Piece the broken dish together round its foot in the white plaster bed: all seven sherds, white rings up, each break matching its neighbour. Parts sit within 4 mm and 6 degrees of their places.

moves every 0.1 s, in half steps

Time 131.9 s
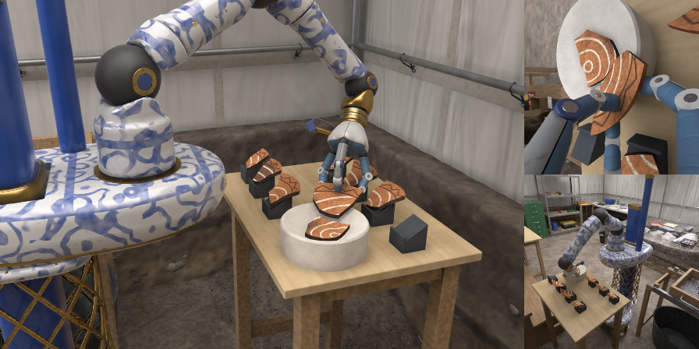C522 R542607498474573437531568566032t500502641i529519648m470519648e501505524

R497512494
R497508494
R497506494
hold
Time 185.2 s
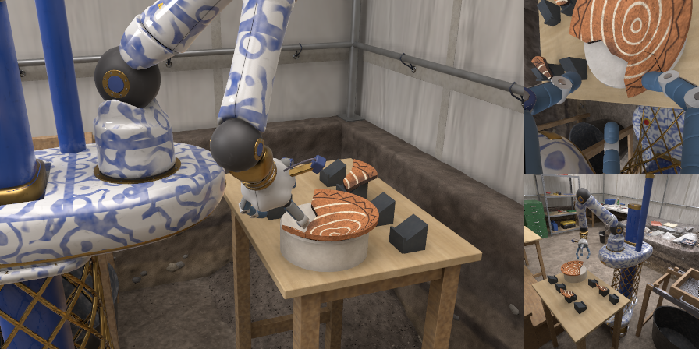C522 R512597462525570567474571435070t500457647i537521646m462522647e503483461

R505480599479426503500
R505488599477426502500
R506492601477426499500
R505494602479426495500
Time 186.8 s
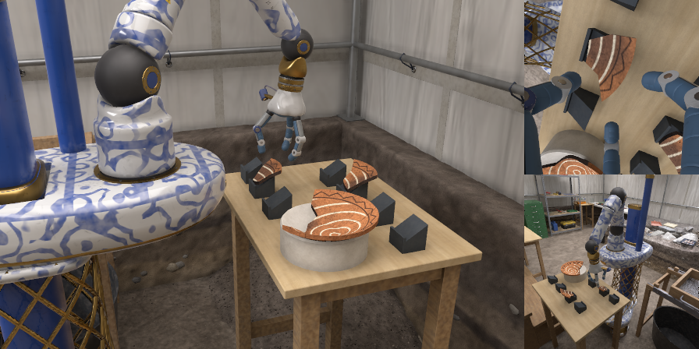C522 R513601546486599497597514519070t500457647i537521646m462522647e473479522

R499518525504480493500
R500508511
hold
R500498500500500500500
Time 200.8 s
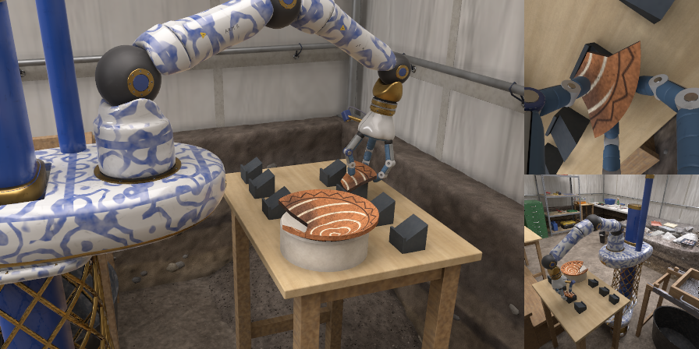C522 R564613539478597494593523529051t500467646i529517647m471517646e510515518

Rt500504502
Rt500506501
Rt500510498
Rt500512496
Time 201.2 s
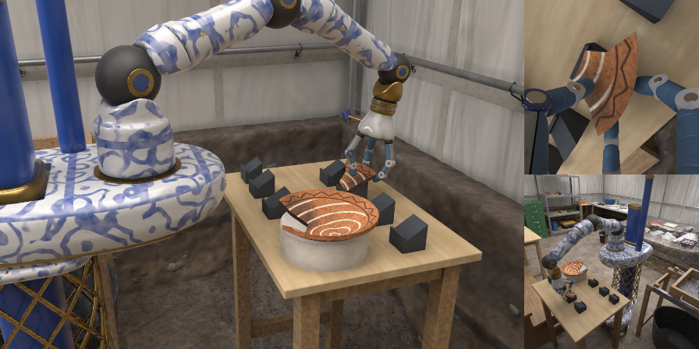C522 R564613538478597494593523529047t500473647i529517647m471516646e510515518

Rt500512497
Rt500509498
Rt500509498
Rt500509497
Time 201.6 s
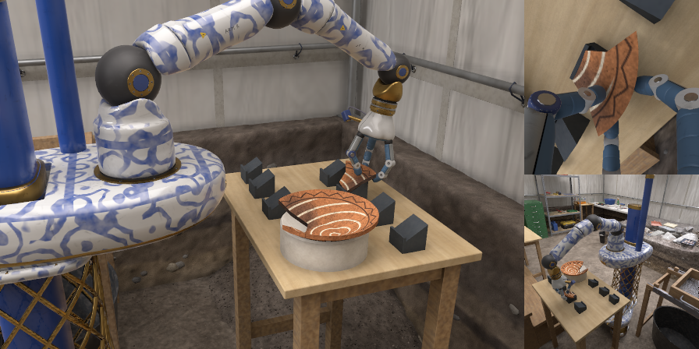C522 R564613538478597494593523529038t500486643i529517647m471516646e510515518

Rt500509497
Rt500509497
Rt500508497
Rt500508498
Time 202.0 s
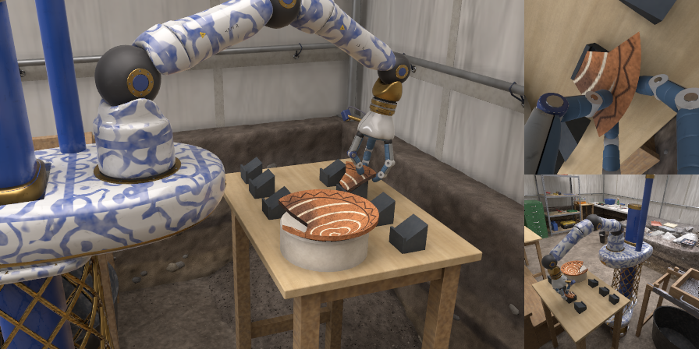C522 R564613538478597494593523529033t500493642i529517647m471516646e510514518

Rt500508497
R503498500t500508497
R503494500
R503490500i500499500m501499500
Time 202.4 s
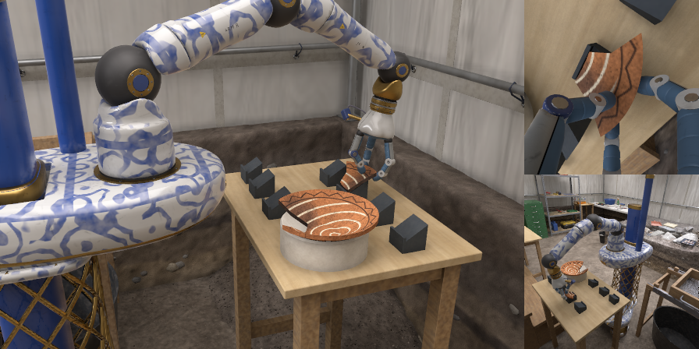C522 R564612538478597494593523529032t500497642i529519647m470518646e510514518

R503484500t500505498e494494505
R500478500
R499476501t500503499i499497499
R500470500500498500500
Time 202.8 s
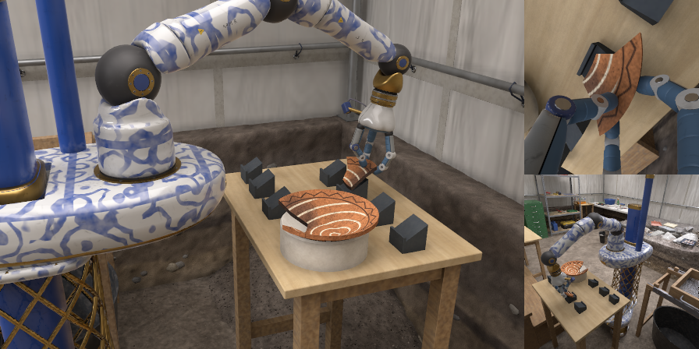C522 R564607538478597494593523529030t500499641i529518647m471518647e508512518

R501464499499496501500
R499458499499494501500
R499458499500492503500
R499460499500490503500
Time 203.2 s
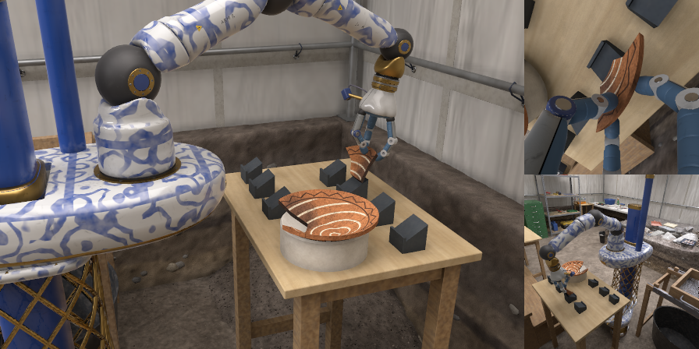C522 R564599538477597492591524534030t500499642i529517646m471517647e507508518

R497470497500490503500
R499482499499492501500
hold
hold
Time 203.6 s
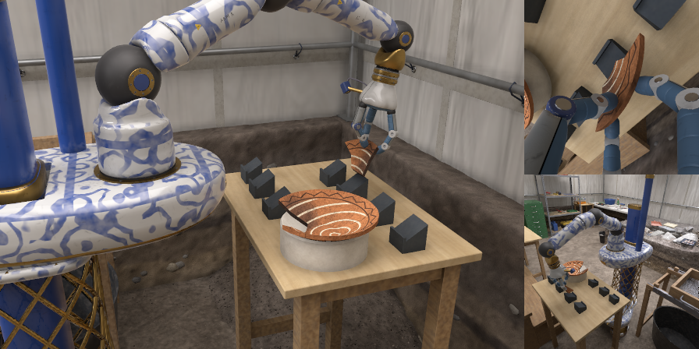C522 R564595538477597491589525538030t500499642i529517646m471517647e506506517

hold
R499494499500492503500
R497488497500482503500
R493486496498472504500
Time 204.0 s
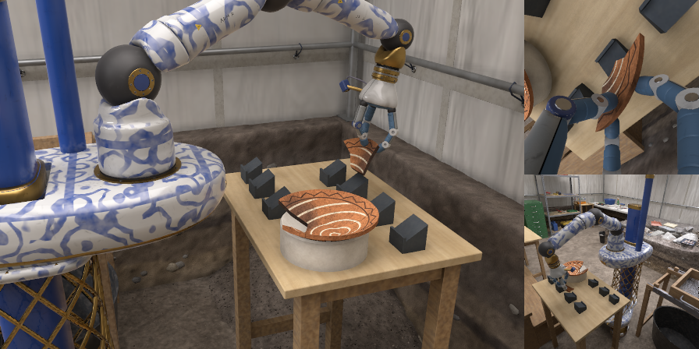C522 R563594538477597489586526544030t500499642i529517646m471517647e507506517

R492486494497462506500
R492488494494452508500
R488488492491444508500
R486492491491438508500
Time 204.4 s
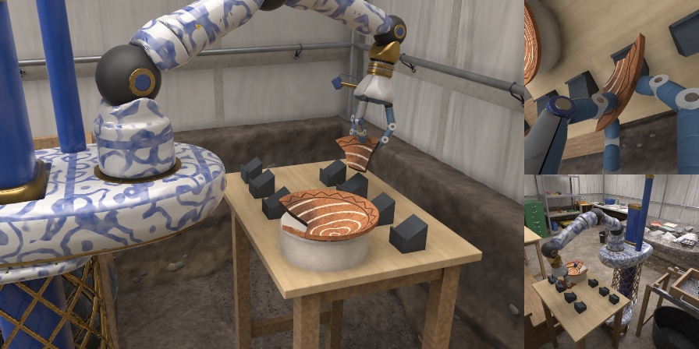C522 R561591536479594475560533573030t500499642i529517646m471517647e505506519

R486494491490436507500
R486496491488434505500
R485496492488432505500
R483496491487432504500
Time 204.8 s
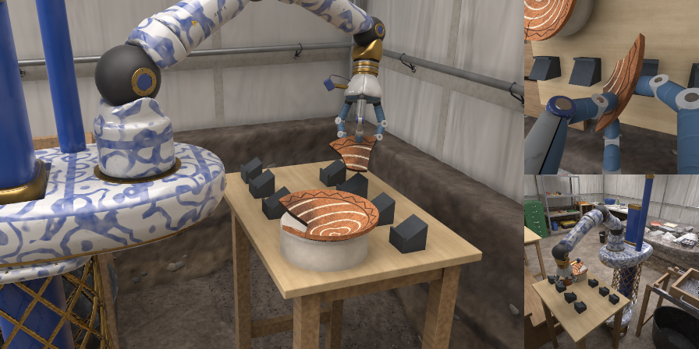C522 R558591533492591459516542589030t500499642i529517646m471517647e499501522

R485498490487434501500e453462517
R483500488487434498500
R483500488487434498500
R483498488487434495500
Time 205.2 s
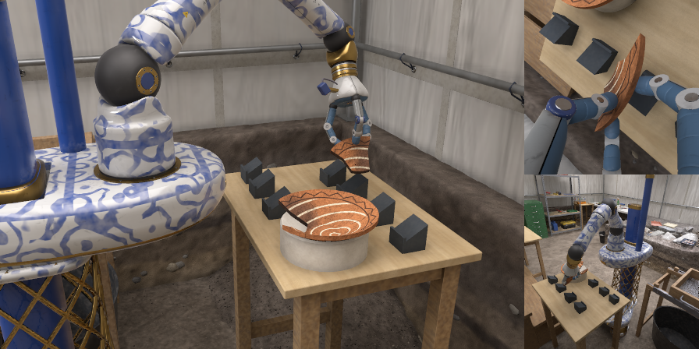C522 R556591530516586452472550582030t500499642i529517646m471517647e489493525

R483500488489434494500
R482500487489434494500
R484500485490432493500
R484500485492432491500
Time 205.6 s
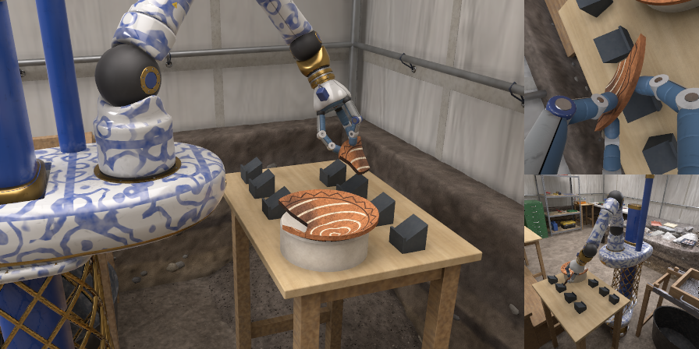C522 R553591528540582459442557558030t500499642i529517646m471517647e478483523

R484500485492434488500
R485500487495438488500e432484515
R486502488496442490500
R488508487496452493500
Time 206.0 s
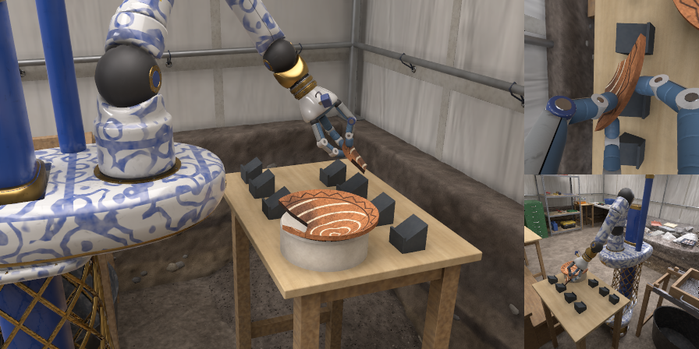C522 R551591526562576481427565523030t500499642i529517646m471517647e463479526

R488508487497468497500e361624635
R490494495499476496500e376642616
R497488503500478492500e423608567
R501494499502480493500
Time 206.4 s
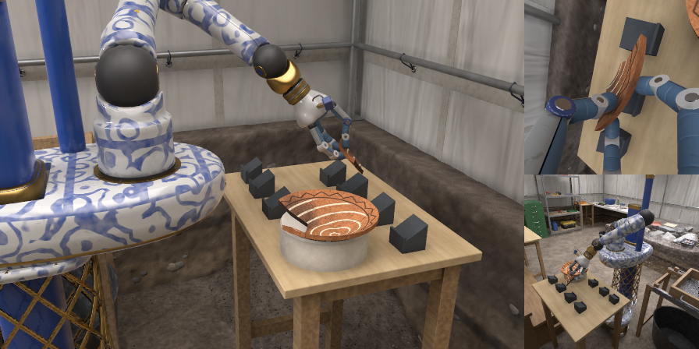C522 R549591524567574495426567505030t500499642i529517646m471518647e440504549

R501498499500486494500
hold
R501498499500498500500
R501500499
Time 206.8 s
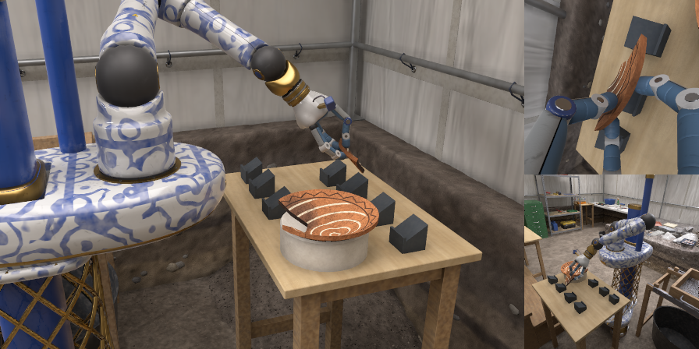C522 R549591524568573499427568502030t500499642i529517646m471518647e438509551

hold
B498499500
B492495500
B483489500
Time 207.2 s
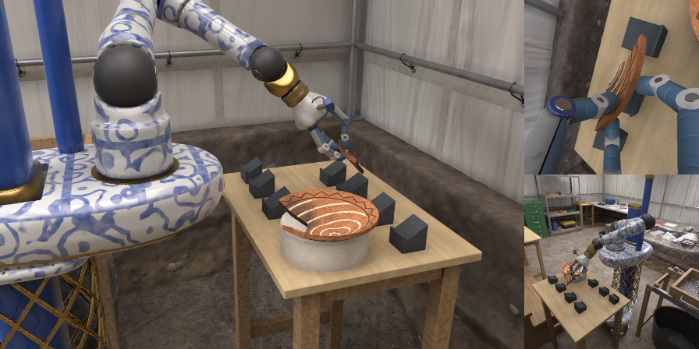C522 R547591523568573499427568501030t500499642i529517646m471518647e437509550

B474483500
B466478500
B461475500
B457472500
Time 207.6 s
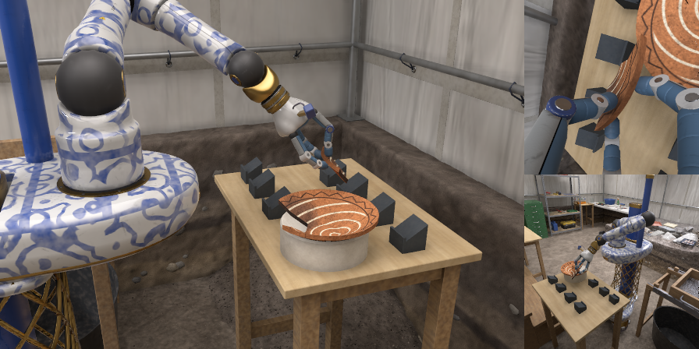C522 R535591508568573499427568502030t500499642i529517646m471518647e426509537

B454470500
B453470500
B454471500
B457472500
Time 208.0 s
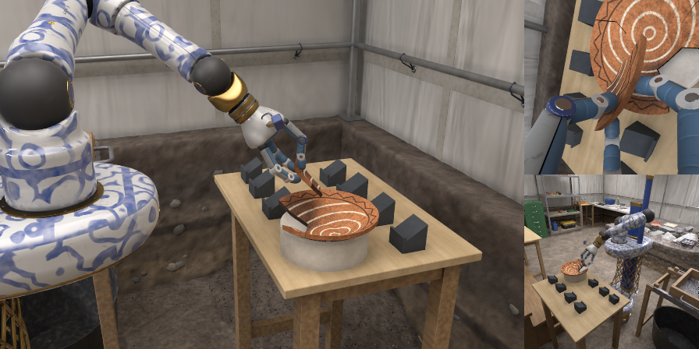C522 R519591490568573499427568502030t500499642i529517646m471518647e410509519

B461475500
B468479500
B475484500
B484489500
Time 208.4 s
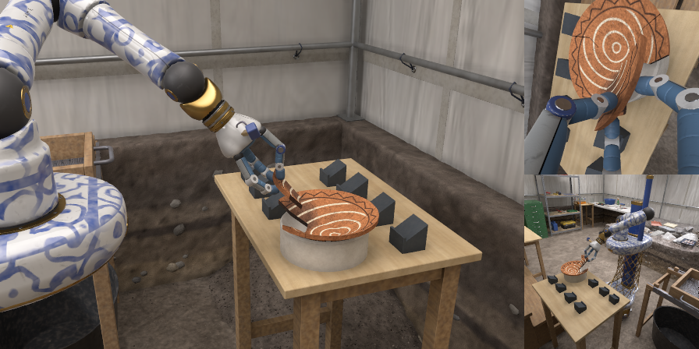C522 R509591478568573499427568502030t500499642i529517646m471518647e399509505

B493495500
hold
hold
hold
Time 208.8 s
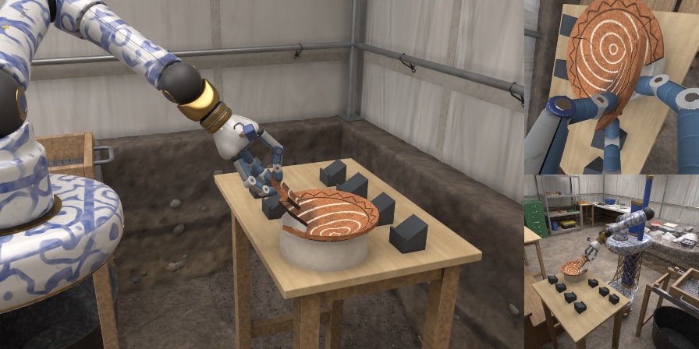C522 R509591477568573499427568501030t500499642i529517646m471518647e398509504

R499498499
hold
hold
R500512500
R500528500
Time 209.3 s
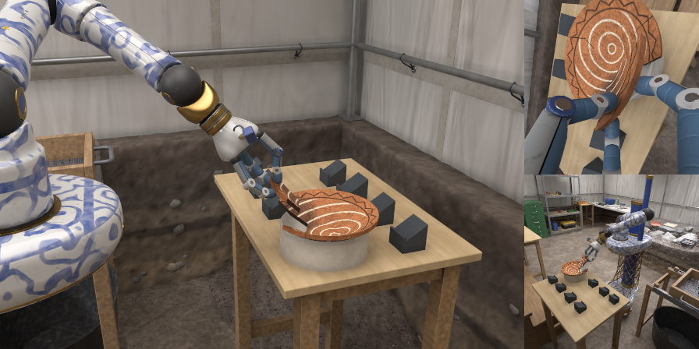C522 R509593477568573499427568502030t500499642i529517646m471518647e398511504

R500540500
R500548500
R500540500
R497528500
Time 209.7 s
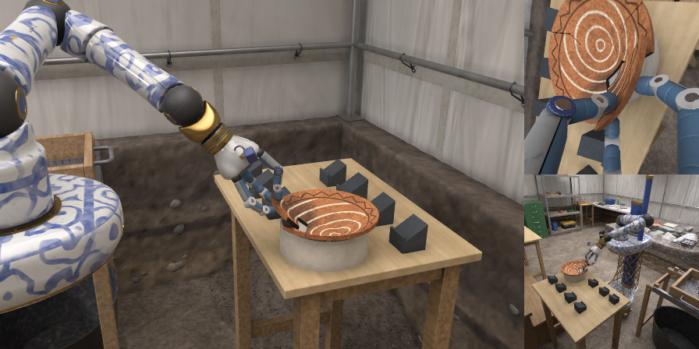C522 R509602477568573499427568501030t500499642i529517646m471518647e399521507

R497514500
hold
hold
hold
hold
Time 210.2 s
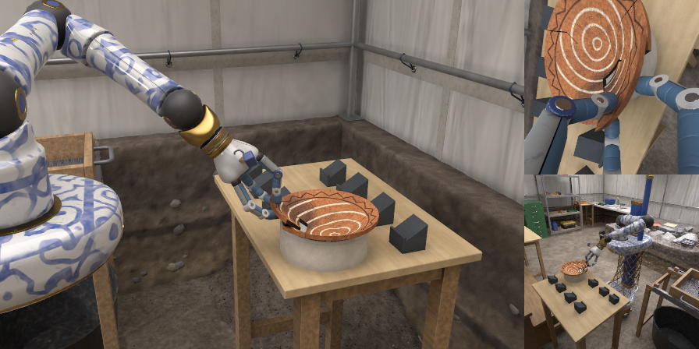C522 R509604477568573499427568502030t500499642i529517646m471518647e399523508

R497500511491520484500
R494500522483536473500
R494504520488526478500
R501512507
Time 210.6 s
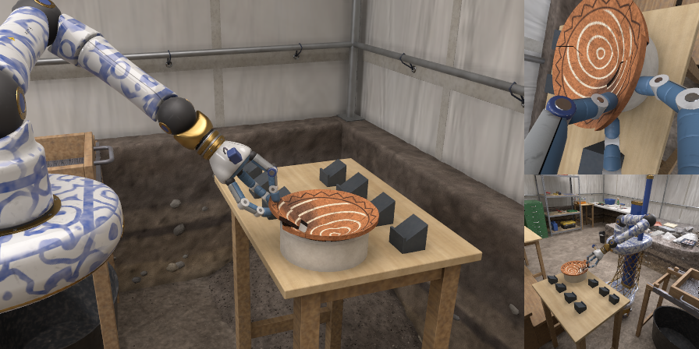C522 R508604480576562481438578508030t500499642i529517646m471518647e394521507

R507514502
R507510502
R508508500
R508508500
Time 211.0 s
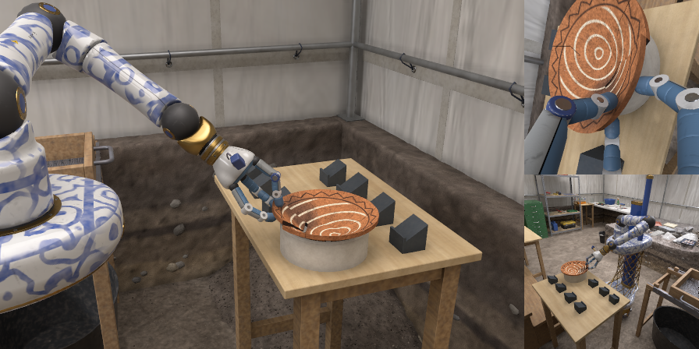C522 R510607480576562481438578508030t500499642i529517646m471518647e395524508

R503512500
R497514500
R497510500
hold
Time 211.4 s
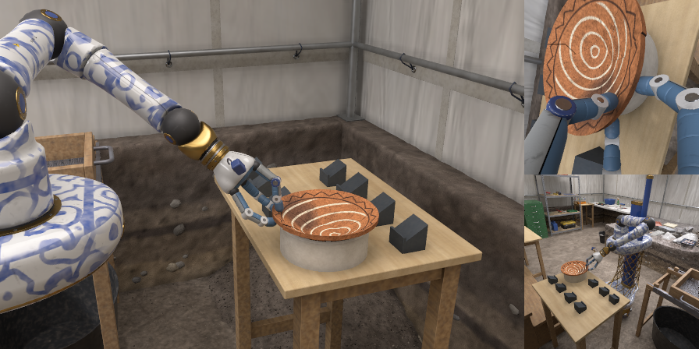C522 R510609480576562481438578508030t500499641i529518646m471517647e395527509

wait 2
Rt500495500i506503500m494503500
Rt500494500
Ri506504500m494504500
Rt500494500i506504500m494504500
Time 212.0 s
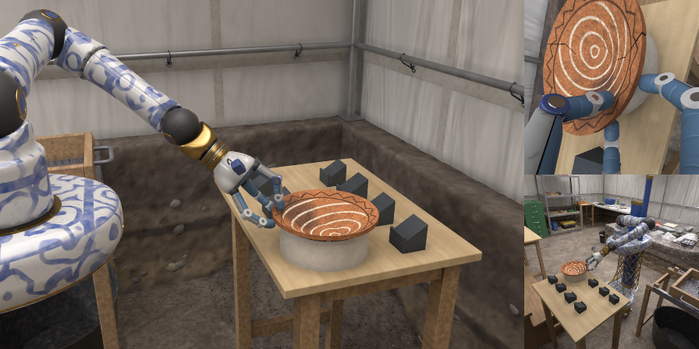C522 R510609480576562481438578508041t500494641i534520646m466520647e395527509

Rt500493501i504502500m496502500
Rt500492502m498501500
Rt500490503i501499500
Rt500490503i500499500
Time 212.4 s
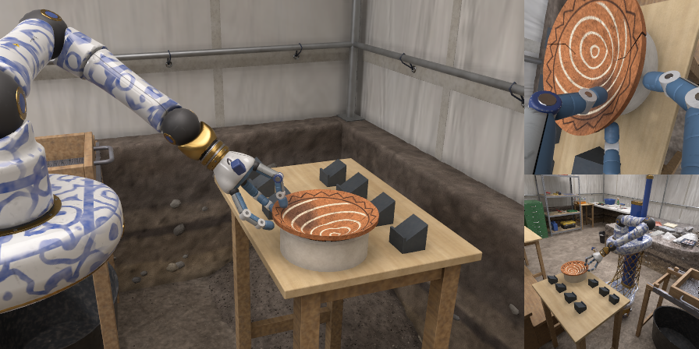C522 R510609480576562481438578508052t500485643i538522646m463522647e395527509

Rt500490503
Rt500490502
Rt500491501
Rt500491501
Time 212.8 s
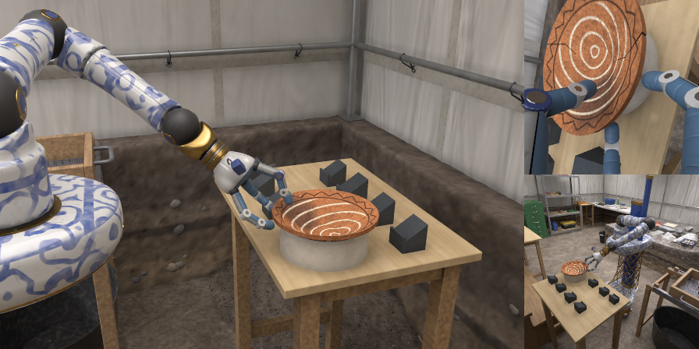C522 R510609480576562481438578508059t500474646i538522646m463522647e395527509

Rt500489501i496498500m504497500
R492500500t500486500i501500500m499500500
R483500499t500483500i506504500m494503500
R475492499t500482500i512507500m488507500
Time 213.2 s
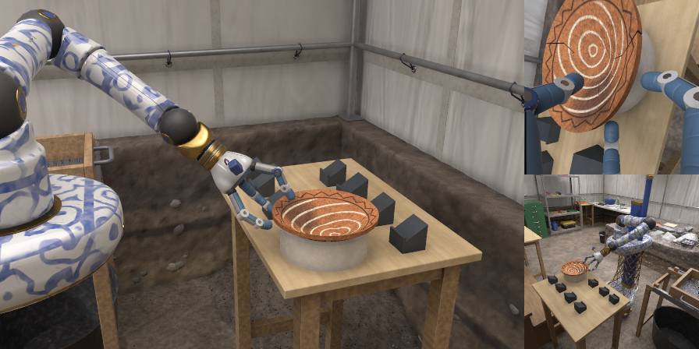C522 R508609480576562481438578508071t500457647i538522647m462522647e393527508

R470482500t500482500i515509500m485509500
R475460499t500482500i516509500m484509500
R483436499t500483500i516509500m484510500
R490412501t500482500i516509500m484509500
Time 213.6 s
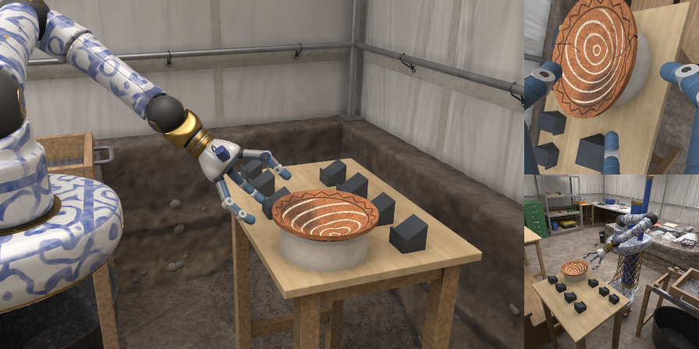C522 R502601480576562481438578508114t500435647i556532647m444532647e389516505

R494400500t500483500i515509500m485509500
R499408499t500490500
R501428499t500495500
R501448501m499500500
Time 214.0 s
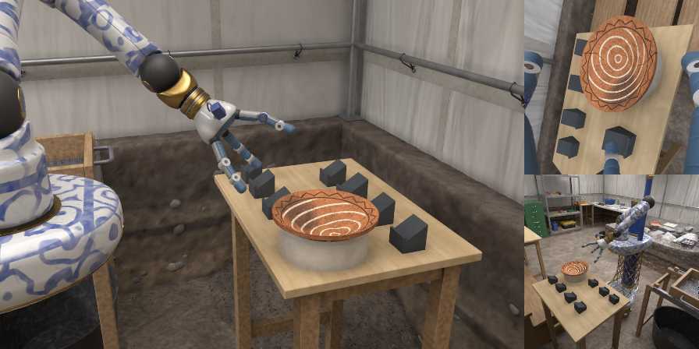C522 R502581480576563481438578508142t500419647i571541647m429541647e392490491

R501466501
R501484501
hold
R500500500
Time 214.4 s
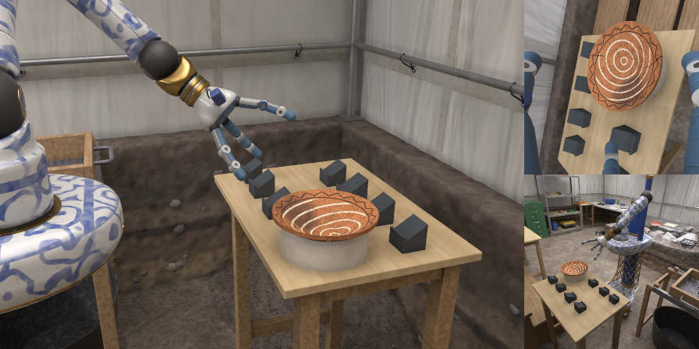C522 R502577480576562481438578508142t500418647i571541647m429541647e393484487

hold
hold
hold
hold
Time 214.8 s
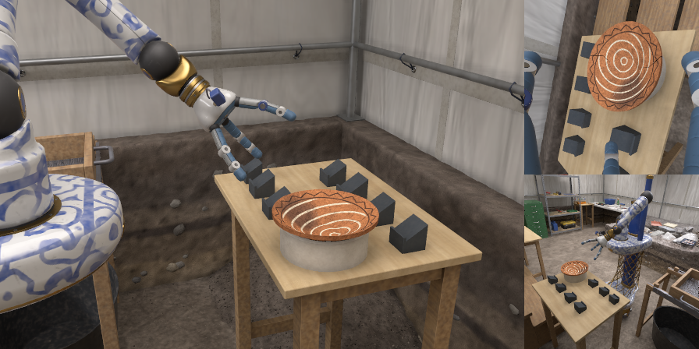C522 R502577480576562481438578508142t500418647i571541647m429541647e393484487

hold
hold
hold
hold
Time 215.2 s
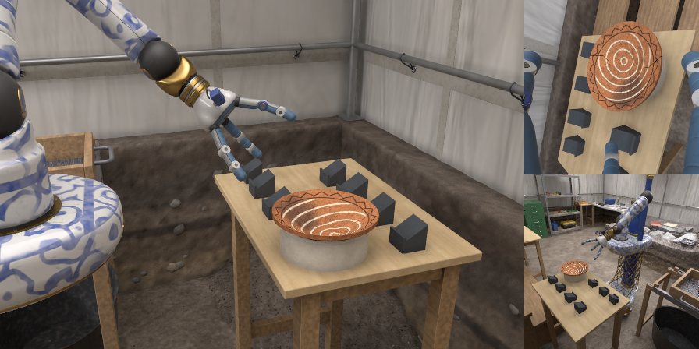C522 R502577480576562481438578508142t500418647i571541647m429541647e393484487

done
